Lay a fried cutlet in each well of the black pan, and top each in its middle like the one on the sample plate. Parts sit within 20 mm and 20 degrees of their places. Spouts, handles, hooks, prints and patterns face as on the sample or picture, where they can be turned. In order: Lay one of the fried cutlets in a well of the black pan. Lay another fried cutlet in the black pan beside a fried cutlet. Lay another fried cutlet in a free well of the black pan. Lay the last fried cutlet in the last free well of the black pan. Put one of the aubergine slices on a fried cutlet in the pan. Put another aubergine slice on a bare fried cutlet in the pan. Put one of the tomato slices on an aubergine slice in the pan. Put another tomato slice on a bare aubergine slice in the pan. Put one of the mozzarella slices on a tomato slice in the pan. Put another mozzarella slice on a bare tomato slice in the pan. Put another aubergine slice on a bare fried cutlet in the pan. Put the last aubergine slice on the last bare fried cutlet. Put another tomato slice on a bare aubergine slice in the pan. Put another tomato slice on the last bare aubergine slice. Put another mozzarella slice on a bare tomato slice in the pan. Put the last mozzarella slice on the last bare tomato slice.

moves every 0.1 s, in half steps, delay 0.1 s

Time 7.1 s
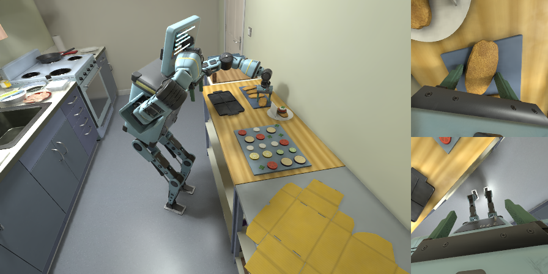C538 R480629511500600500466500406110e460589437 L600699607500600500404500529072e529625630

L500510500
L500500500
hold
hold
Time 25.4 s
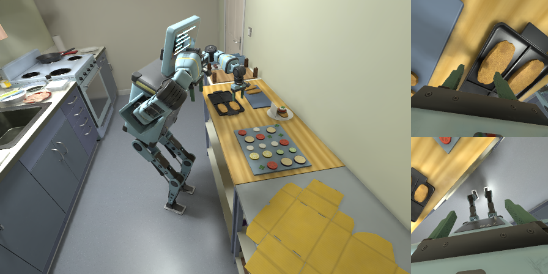C538 R480629511500600500466500406110e460590437 L553691609500600500419500442067e501619665

L538498543500464500500
L540500544500464500500
L540500544500462500500
L538500543501464498500
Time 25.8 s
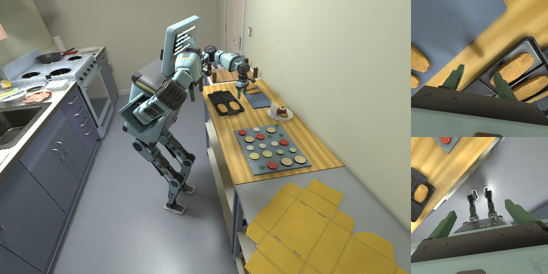C538 R480629511500600500466500406110e460590437 L561690619500600499438499422067e501620665

L538500543503464499500
L538500543502464501500
L538500543500464500500
L538500543500464500500
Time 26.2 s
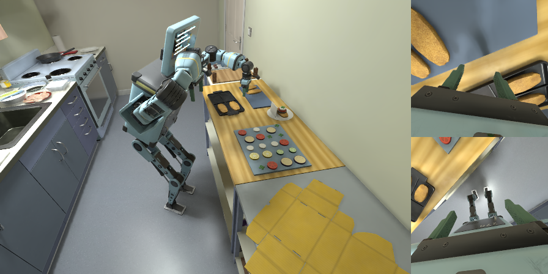C538 R480629511500600500466500406110e460590437 L570690629499600500462500408067e503619663

L538500543500462500500
L538500543501462498500
L540500544501464498500
L538502543500464500500
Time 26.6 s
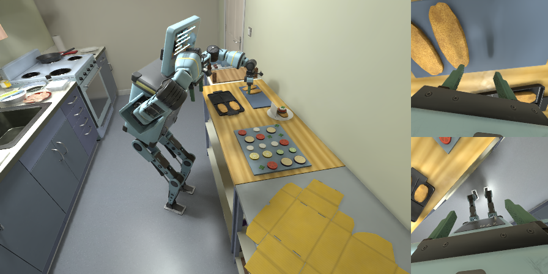C538 R480629511500600500466500406110e460590437 L578690639500600500490500401067e507618660

L539504541500464500500
L538508543500464500500
L538510543500464500500
L531514535501470498500
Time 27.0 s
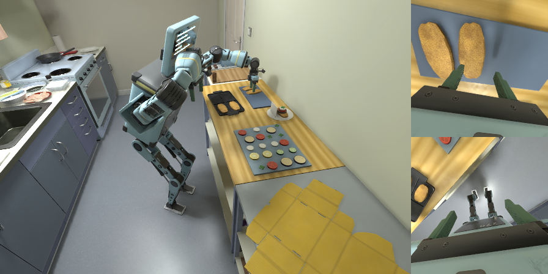C538 R480629511500600500466500406110e460590437 L587691648500600499518500402067e513620654

L520520522501480498500
L508516511500490500500
L503508504500496500500
hold
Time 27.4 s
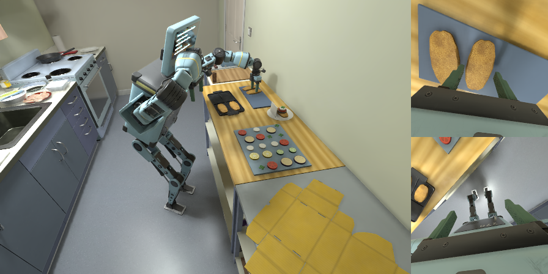C538 R480629511500600500466500406110e460590437 L590695653500600500531500405067e516622651

hold
hold
L500504500
L502510501
L502520501
